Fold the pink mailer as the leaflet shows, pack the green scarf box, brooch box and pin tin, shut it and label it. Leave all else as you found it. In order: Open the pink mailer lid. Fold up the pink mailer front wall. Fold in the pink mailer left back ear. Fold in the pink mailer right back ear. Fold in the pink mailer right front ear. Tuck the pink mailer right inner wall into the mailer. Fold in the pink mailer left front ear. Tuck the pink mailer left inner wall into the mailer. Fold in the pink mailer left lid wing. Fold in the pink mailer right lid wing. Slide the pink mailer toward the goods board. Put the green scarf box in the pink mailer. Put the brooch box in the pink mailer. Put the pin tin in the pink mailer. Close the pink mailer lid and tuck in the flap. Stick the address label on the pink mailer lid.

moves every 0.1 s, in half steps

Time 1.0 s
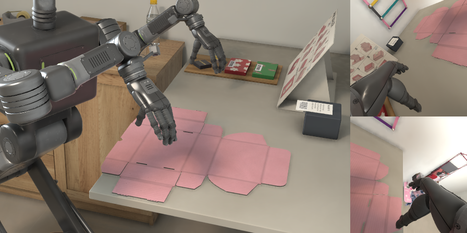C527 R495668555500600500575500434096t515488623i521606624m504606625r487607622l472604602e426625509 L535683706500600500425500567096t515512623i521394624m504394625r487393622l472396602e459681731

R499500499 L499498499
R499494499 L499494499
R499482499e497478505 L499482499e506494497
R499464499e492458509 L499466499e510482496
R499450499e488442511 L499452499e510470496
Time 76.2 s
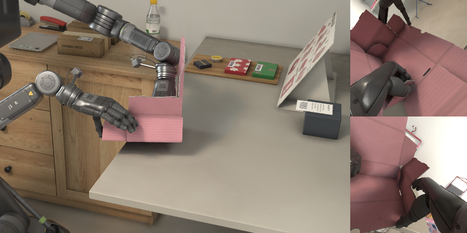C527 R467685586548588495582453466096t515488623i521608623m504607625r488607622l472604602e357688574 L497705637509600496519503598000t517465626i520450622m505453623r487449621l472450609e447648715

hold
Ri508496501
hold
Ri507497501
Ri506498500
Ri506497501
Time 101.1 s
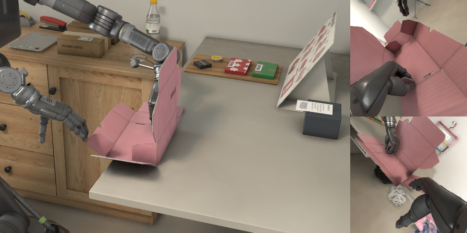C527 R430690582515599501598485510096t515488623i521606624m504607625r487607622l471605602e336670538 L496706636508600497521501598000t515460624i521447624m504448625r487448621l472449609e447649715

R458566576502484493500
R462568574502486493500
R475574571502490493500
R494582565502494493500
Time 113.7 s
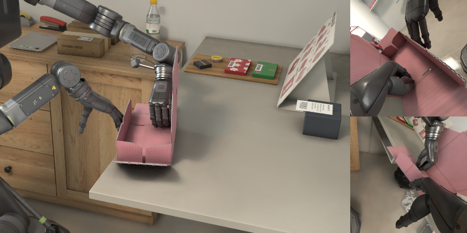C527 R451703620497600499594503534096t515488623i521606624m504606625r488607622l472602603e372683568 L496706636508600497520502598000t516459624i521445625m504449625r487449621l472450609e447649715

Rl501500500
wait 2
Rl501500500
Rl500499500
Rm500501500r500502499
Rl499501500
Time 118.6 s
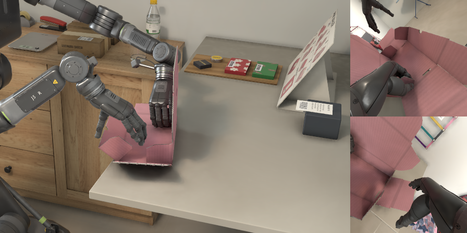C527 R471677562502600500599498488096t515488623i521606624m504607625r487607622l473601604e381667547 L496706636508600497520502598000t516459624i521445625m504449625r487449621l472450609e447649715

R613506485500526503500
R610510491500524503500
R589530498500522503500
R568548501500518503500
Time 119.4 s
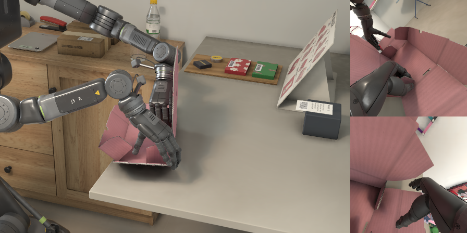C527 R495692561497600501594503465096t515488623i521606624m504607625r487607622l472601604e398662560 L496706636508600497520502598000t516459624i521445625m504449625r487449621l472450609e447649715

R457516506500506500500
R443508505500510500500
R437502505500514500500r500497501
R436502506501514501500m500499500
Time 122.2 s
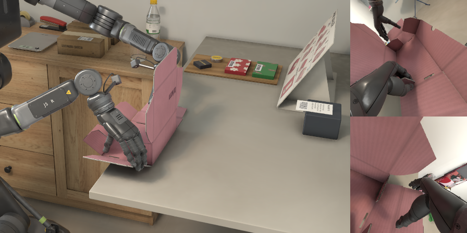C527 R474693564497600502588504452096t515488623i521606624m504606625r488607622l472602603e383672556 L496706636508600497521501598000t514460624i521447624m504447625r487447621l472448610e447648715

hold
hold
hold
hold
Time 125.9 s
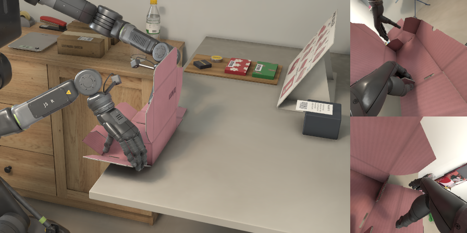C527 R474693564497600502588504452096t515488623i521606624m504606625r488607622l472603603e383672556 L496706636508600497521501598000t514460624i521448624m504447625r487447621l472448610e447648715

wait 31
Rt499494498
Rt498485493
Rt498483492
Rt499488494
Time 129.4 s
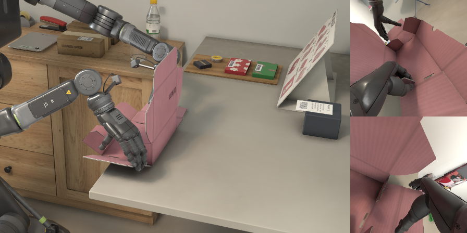C527 R474693564497600502588504452096t513474617i521606624m504606625r488607622l472603603e383672556 L496706636508600497521501598000t514460624i521448624m504447625r487447621l472448610e447648715

hold
hold
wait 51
Re499494487
Re499480466
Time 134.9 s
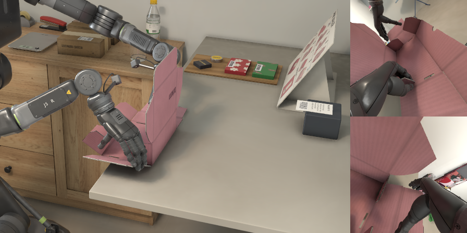C527 R474693564497600502588504452096t514472616i521606624m504606625r488607622l472603603e383672556 L496706636508600497521501598000t514460624i521448624m504447625r487447621l472448610e447648715

Re500464446
Re502456442
Re503452444
Re504450448
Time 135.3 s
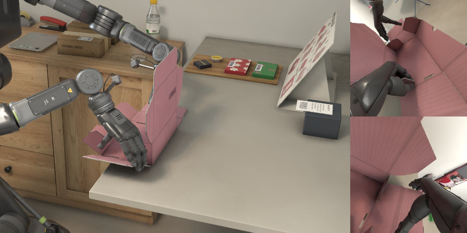C527 R474693564497600501588503452096t514472616i521606624m504606625r488607622l472603603e384664546 L496706636508600497521501598000t514460625i521448624m504447625r487447621l472448610e447648715

Re505448452
R504494499e507452459
R505472493500498497500e505460469
R496452487497492494500e490472471
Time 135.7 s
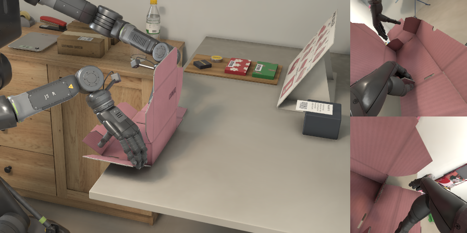C527 R474690563498600501588502453096t514472616i521606624m504606625r488607622l472603603e385655537 L496706636508600497521501598000t514460625i521448624m504447625r487447621l472448610e447648715

R467450487495482488500e454482458
R431464492494474484500e418488444
R402486504495472483500e391492442
R396502515495474483500e385490450
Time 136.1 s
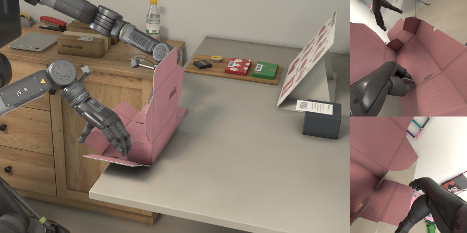C527 R460684562509600498594491468096t514472616i521606624m504606625r488607622l472603603e372652528 L496706636508600497521501598000t514460625i521448624m504448625r487447621l472448610e447648715

R391514522495476486500e383482457
R393516521495476486500
R394518520498476486500
R403524517499478487500
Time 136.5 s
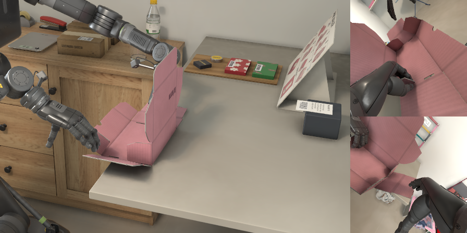C527 R439687565520598497596479484096t514472616i521606624m504606625r488607622l472603603e348647520 L496706636508600497521501598000t514460625i521448624m504447625r487447621l472448610e447648715

R423542510504478486500
R449562503508480488500
R475576496512482489500
R492580491513484491500
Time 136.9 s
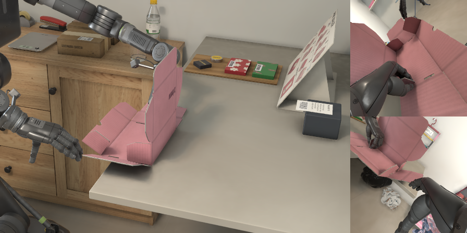C527 R429698566529596506596471495096t514472616i521606624m504606625r488607622l472603603e333640518 L496706636508600497521501598000t514460625i521448624m504447625r487447621l472448610e447648715

R501582489513486491500
R506578489513488491500
R519564488512490492500
R535538488510492493500
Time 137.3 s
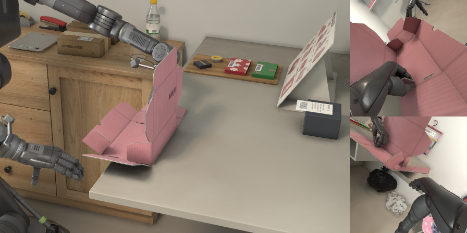C527 R431712564533593516594466500096t514472616i521606624m504606625r488607622l472603603e329645520 L496706636508600497521501598000t514460625i521448624m504448625r487447621l472448610e447648715

R547500496509498495500
R549470510510504493500
R542448526512508489500e513510502
R533442540512512487500
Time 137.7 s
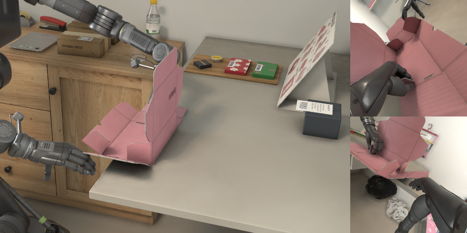C527 R438708566538590522592462496096t514472616i521606624m504606625r488607622l472603603e333648521 L496706636508600497521501598000t514460625i521448624m504448625r487447621l472448610e447648715

R531444550511518485500
R532452554508522482500
R535460557502528482500
R534468556497534481500
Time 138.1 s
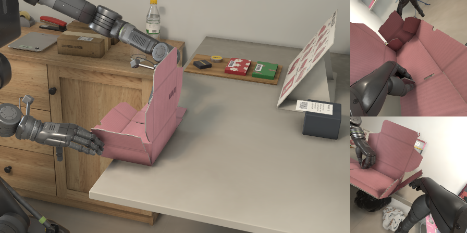C527 R445697577553583518584451479096t514472616i521605624m504606625r488607622l472603603e333659529 L496706636508600497521501598000t514460625i521448624m504448625r487447621l472448610e447648715

R528478550491536484500
R523488544488538484500e510592601
R520496541487538485500
R519500539485536486500
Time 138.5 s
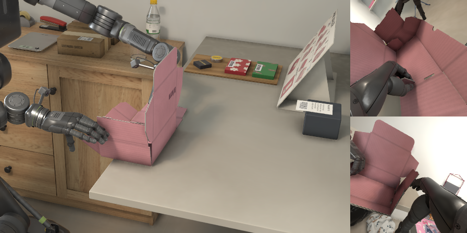C527 R449694584564577497571440463096t514472616i521605624m504606625r488607622l472603603e335678548 L496706636508600497521501598000t514460625i521448624m504448625r487447621l472448610e447648715

R519502542484536491500
R519500542485534495500
R515500529490522498500
hold
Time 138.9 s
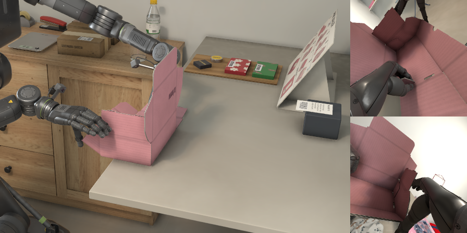C527 R452694590564574479561434455096t514472616i521606624m504606625r488607622l472603603e340687568 L496706636508600497521501598000t514460625i521448624m504447625r487447621l472448610e447648715

hold
hold
hold
hold
hold
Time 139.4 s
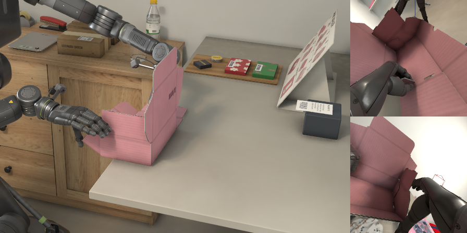C527 R452694590564574479561434456096t514472616i521606624m504606625r488607622l472603603e340688568 L496706636508600497521501598000t514460625i521448624m504448625r487447621l472448610e447648715

hold
hold
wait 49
R514496495504500507500
R525488491508500515500
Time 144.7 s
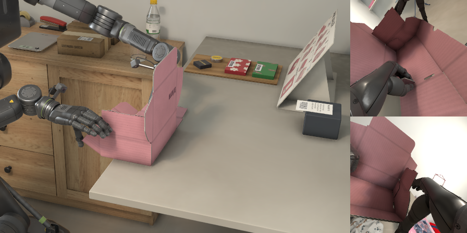C527 R452694590564574480562435455096t513472616i521606624m504606625r488607622l472603603e341688568 L496706637508600497521501598000t514460625i521448624m504448625r487447621l472448610e447648715

R532484490512498519500
R532484493510498518500t500499499
R530484492508498517500t500498499e546496491
R530484492506498516500
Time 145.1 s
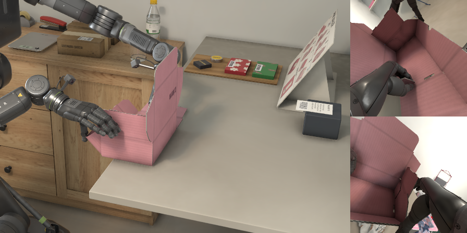C527 R458691588553583486570447452096t513471615i521606624m504606625r488607622l472603603e349687568 L496706637508600497521501598000t514460625i521448624m504448625r487447621l472448610e447648715

R530484492505498514500t499500499
R532486493504498513500t497499498
R531486496501494510500t496498498
R530488500500492508500
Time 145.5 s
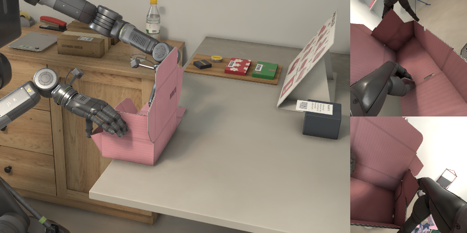C527 R463688587547588489575454453096t510470613i521606624m504606625r488607622l472603603e357686567 L496706637508600497520501598000t514460625i521448624m504448625r487447621l472448610e447648715

R520492501
R511498501498498504500
hold
hold
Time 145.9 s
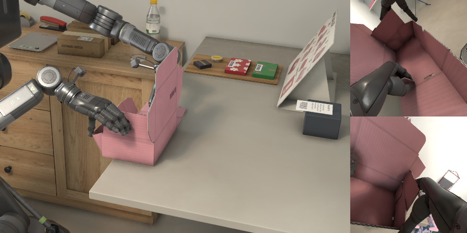C527 R464687587545588489577455455096t509469613i521606624m504606625r488607622l472603603e360685566 L496706637508600497520501598000t514460625i521448624m504448625r487447621l472448610e447648715

R502504511492488491500
R500506521485478484500
R500508518487482488500
Rt499500500
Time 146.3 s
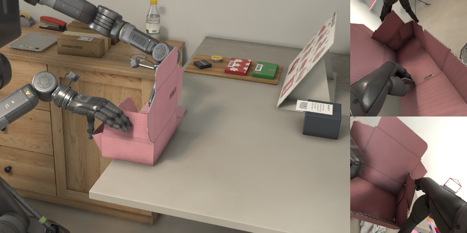C527 R464688590553584488577446466096t509469613i520607623m504606625r488607622l472603603e356685563 L496706636508600497520501598000t514460625i521448624m504448625r487447621l472448610e447648715

R504502504t496501500
R505502503500498500500
R504502502t498500500
Rt498501500i502498501
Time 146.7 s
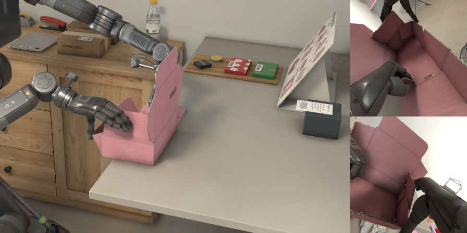C527 R464688590553584488577446466096t506471614i520607623m504606625r488607622l472603603e356685563 L496706637508600497520501598000t514460625i521448624m504448625r487447621l472448610e447648715

Rt499500500
Rt498504502
Rt499510505
hold
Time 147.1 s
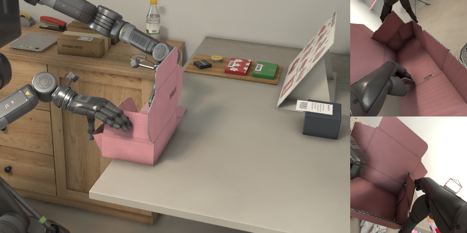C527 R464688590553584488577446466096t505476617i520607623m504606625r488607622l472603603e356685563 L496706637508600497520501598000t514460625i521448624m504448625r487447621l472448610e447648715

Rt499505503
Rt499500500
Rt499497499i503498501
Ri503499500
hold
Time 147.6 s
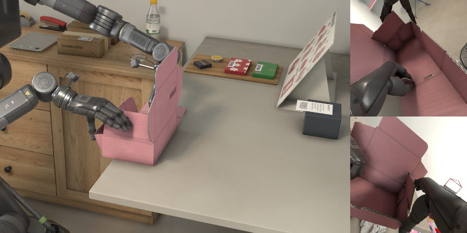C527 R464688590553584488577446466096t505480619i520607624m504606625r488607622l472603603e356685563 L496706637508600497520501598000t514460625i521448624m504448625r487447621l472448610e447648715

hold
hold
hold
Rt510511505i500490502m500494500r500495500l500496502
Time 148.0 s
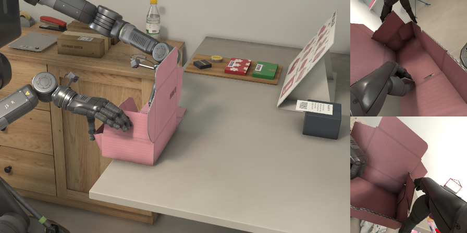C527 R464688590553584488577446466096t505477617i521607623m504606625r488607622l472603603e356685563 L496706637508600497520501598000t514460625i521448624m504448625r487447621l472448610e447648715

hold
Rt509510505m500494500l500496502
Rt504507503i501494502m500500501r500495500l500498501
Rt502521506i501486503m500496501r500493500l500499501
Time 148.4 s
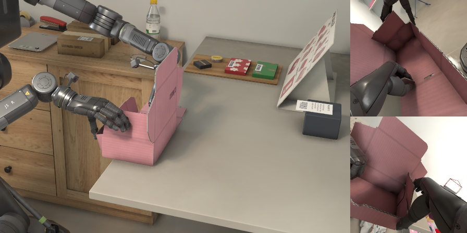C527 R464688590553584488577446466096t513486622i520602624m504601626r488600622l473596607e356685563 L496706637508600497520501598000t514460625i521448624m504448625r487447621l472448610e447648715

Rt502537505i501478503m500492500
Rt503546503i501474502m500489500
Rt502538500i501479501m500492500
Rt502526498i501483499m500492500r500498500l500499501
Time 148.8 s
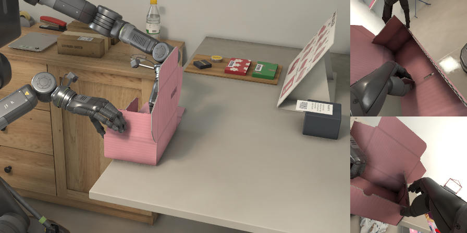C527 R463688590553584488577446466058t514515627i519585627m504591626r488595622l473596607e356685563 L496706637508600497520501598000t514460625i521447624m504448625r487448621l472449610e447648715

R507500502t502511499i501491499m500496500r500493500l500494502
Rt502499499i501496499m500499500r500492500l500493503
Rt502492499i501501500m500502500r500492500l500494502
Rt502490498i502501499m500501499r500495500l499497500
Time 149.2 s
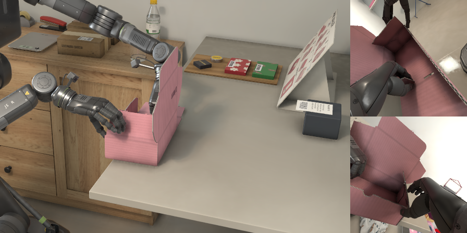C527 R463688590553584488577446466055t514514626i519581626m504588626r488586622l473588610e356685563 L496706637508600497520501598000t514460625i521447624m504448625r487448621l472449609e447648715

Rt501493498i502500499m500499499r500494500l499495500
Rt500496499i502501500l499501499
Ri501497500m500497500r500494500l500496500
Rr500495500l500495500
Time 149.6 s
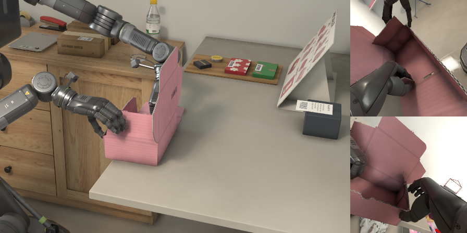C527 R463688590553584488577446466063t514507625i520583625m504586625r488581622l472585609e356685563 L496706637508600497520501598000t514460625i521447624m504448625r487448621l472449609e447648715

R505502503499498499500t501500500
R508504503495488494500
R511508506488478489500i501498500
R511510506484470491500t501501500e487478450
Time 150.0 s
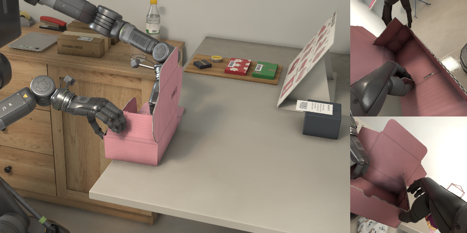C527 R464688591558580489577441476064t515504625i519582625m504585625r488578622l472580609e354684560 L496706637508600497520501598000t514460625i521447624m504448625r487448621l472449609e447648715

R511512509482466495500e493472444
R512514508483466502500t500502500e505466439
R512516508484466509500
R514518506483470517500
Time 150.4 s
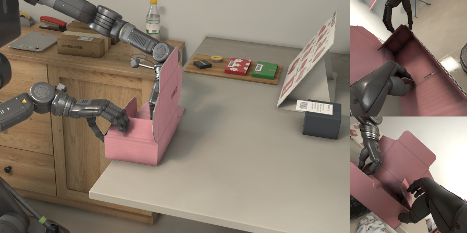C527 R465690592559581493581441500065t515503624i520582625m504585625r488578622l472580609e355678550 L496706637508600497520501598000t514460624i521447624m504448625r487448621l472449609e447648715

R514520506482474522500
R512524505479480524500i501499500
R511526503477486526500
R510520502483492517500
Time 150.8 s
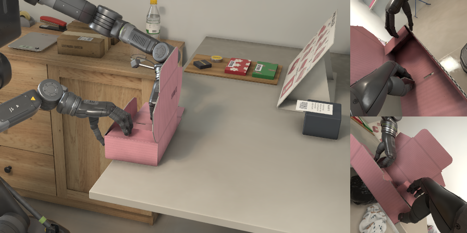C527 R466694593547587488588455517065t516503624i520582625m504585625r488578622l472580609e363672543 L496706637508600497520501598000t514460624i521447624m504448625r487448621l472449609e447648715

R507510502492496509500t499502500
R504506499
hold
hold
hold
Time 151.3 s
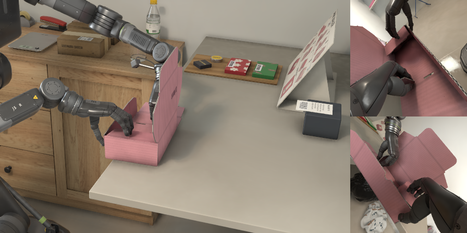C527 R466694594545588487589457518065t516503624i520582625m504585625r488578622l472580609e365671543 L496706637508600497520501598000t514460624i521447624m504448625r487448621l472449609e447648715

R501508499500498503500t499501501i501501501m500502501r500502500l500502500
R497512503500498506500t499495500i501510501m500510501r500513501l500511498
R496514504501498510500t500488499i500520500m500516500r500522501l499521495
R494516505501498510500t500486498i500521498m500517499r500520501l500522493
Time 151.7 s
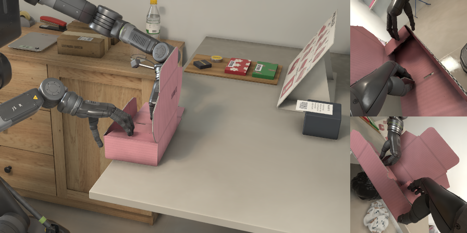C527 R465695594543589487589460519080t515498625i521593627m504594626r488590623l472591608e365671543 L496706637508600497520501598000t514460624i521447624m504448625r487448621l472449609e447648715

R494514505501496510500i500515497m500515499r500517498
R493514504501494510500i500507497m500511499
R496512496502482511500i500502499m500507500r500506498
R501512486504472510500r500502500
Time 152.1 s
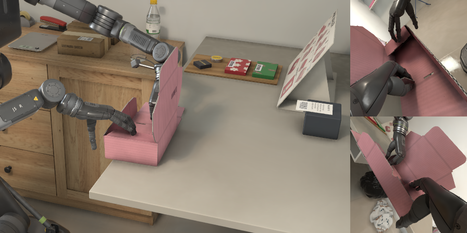C527 R463698595538592491590466526096t515488623i521606624m504611624r488607621l472604602e365669540 L496706637508600497520501598000t514460624i521447624m504448625r487448621l472449609e447648715

R504510478502464509500m500500501
R506508476503462506500m500498500
R508508476503460503500m500497500
R510508478504460504500m500496500
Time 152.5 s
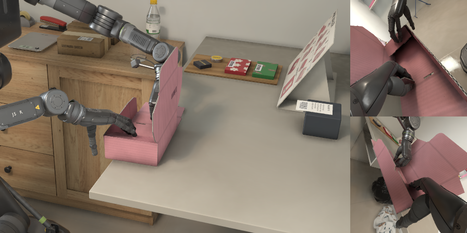C527 R464699591537593502581467548096t515488623i521605624m504610624r488608621l472604602e366658530 L496706637508600497520501598000t514460624i521447624m504448625r487448621l472449609e447648715

R513508478504458504500i501501500m500496501
R515506478504460504500m501496501r500498500e551392457
R514506482504466504500m501496501
R512504481501478504500m501496501
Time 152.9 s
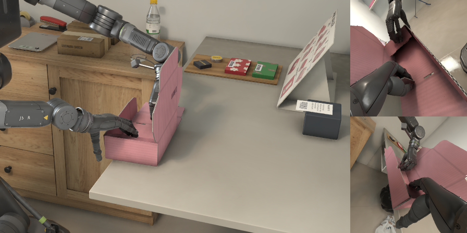C527 R465699588533593514567467566096t515488623i522606624m504608625r488607621l472604602e374639522 L496706637508600497520501598000t514460624i521447624m504448625r487448621l472449609e447648715

R511508482498484504500m500496501
R511508485500484503500i499500500r499498501e523468498
R509504489501486501500m499495501e517482501
R509500495m499495501
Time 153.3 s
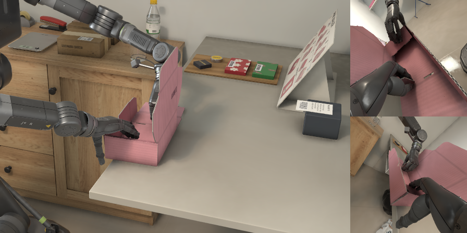C527 R466700586531593517561467572096t515488623i521606624m505608625r488607621l472604602e378632522 L496706637508600497520501598000t514460624i521447624m504448625r487448621l472449609e447648715

hold
Rm498495501
R503504500
hold
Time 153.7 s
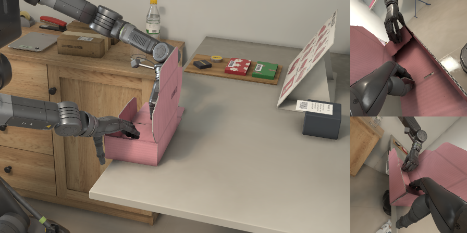C527 R467700585531593517560467572096t515488623i521606624m504607625r487607622l472604602e379631522 L496706637508600497520501598000t514460624i521447624m504448625r487448621l472449609e447648715

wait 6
Rm499495500
hold
hold
hold
Rm499496501
hold
Rr500499501
Rm499496501
hold
hold
hold
Rr500500499
hold
hold
Rm499497501
hold
hold
hold
Rm500496500
hold
hold
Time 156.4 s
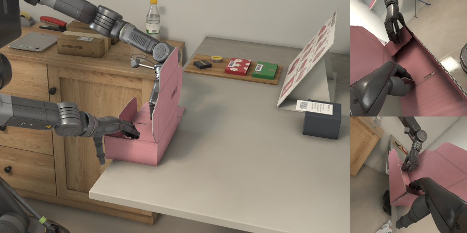C527 R467700586531594517561467572096t515488623i521606624m504606625r487607621l472604602e379632522 L496706637508600497520501598000t514460624i521447624m504448625r487448621l472449609e447648715

hold
hold
Rm500497501
hold
Rr500500501
hold
hold
Rr500499500
hold
hold
hold
hold
hold
hold
Rr500499500
hold
hold
hold
hold
hold
hold
Rm500497501
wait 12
Rr500499501
hold
Rm499496501
hold
hold
